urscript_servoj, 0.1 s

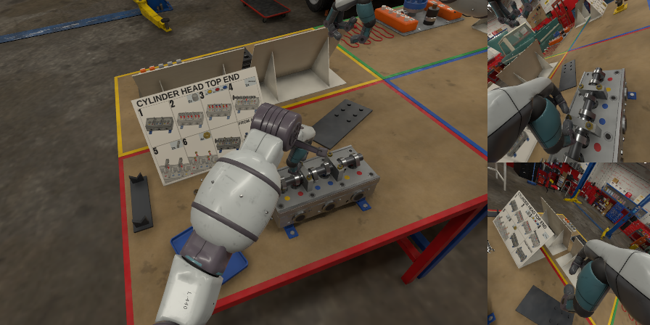R joints 151 51 -87 92 89 -82 31, 796 -260 364, 0 0 -100, 98 19 0, 13, tips 24 35 134, 26 82 135, 9 55 92. L joints 116 43 -65 114 89 -74 6, 670 30 153, 0 1 -100, -45 89 0, 6, tips 23 -39 133, 27 -77 135, 9 -54 93. Torso joints 326. Base. Camera 303 428 752, 58 -35 -73, -59 -80 -9
servoj([2.6409, 0.8923, -1.5213, 1.6044, 1.5596, -1.4282, 0.5447]) # right
rq_move(227) # right
set_thumb([0.024, 0.035, 0.134]) # right
set_index([0.026, 0.082, 0.135]) # right
set_middle([0.009, 0.055, 0.092]) # right
servoj([2.0309, 0.7587, -1.1269, 1.9813, 1.5532, -1.2935, 0.1076]) # left
rq_move(242) # left
set_thumb([0.023, -0.039, 0.133]) # left
set_index([0.027, -0.077, 0.135]) # left
set_middle([0.009, -0.054, 0.093]) # left
set_torso([0.326])
set_base([0.000, 0.000, 0.0000])

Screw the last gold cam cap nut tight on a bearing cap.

servoj([2.6404, 0.8935, -1.5210, 1.6051, 1.5599, -1.4278, 0.5440]) # right
rq_move(226) # right
set_thumb([0.024, 0.034, 0.134]) # right
set_index([0.025, 0.083, 0.135]) # right
servoj([2.0315, 0.7576, -1.1270, 1.9816, 1.5530, -1.2935, 0.1073]) # left
rq_move(243) # left
set_thumb([0.024, -0.039, 0.133]) # left
set_index([0.026, -0.077, 0.135]) # left
